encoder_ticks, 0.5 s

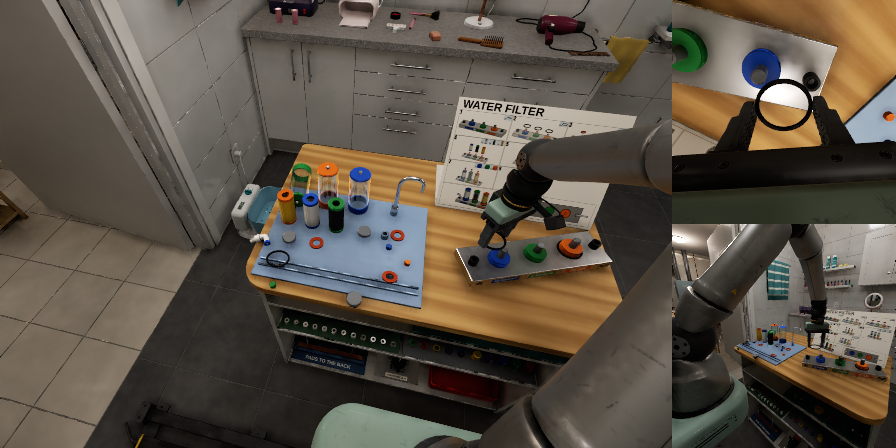R joints 38 37 37 103 -28 49 -28, 544 -89 109, 0 0 -100, -65 76 0, 58. Torso joints 506. Base. Camera 8 167 713, 63 14 -77, 22 -98 0
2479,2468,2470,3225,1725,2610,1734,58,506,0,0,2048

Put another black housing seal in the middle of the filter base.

2557,2562,2455,3069,1702,2674,1598,53,506,0,0,2048
